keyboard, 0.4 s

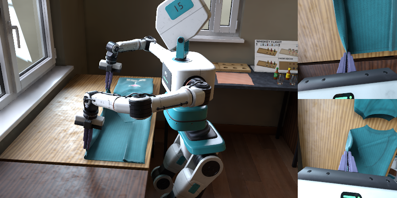R -243 697 1797, -15 99 2, 98 15 -10, 4. L -285 802 1280, -16 99 2, 98 16 -10, 4. Base. Camera 1651, 1 39 92, 100 -2 0

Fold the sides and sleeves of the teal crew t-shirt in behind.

R> a28 f1 s19 q2 z2 L> a12 s20 q2 z2 B -19 0 -2.6
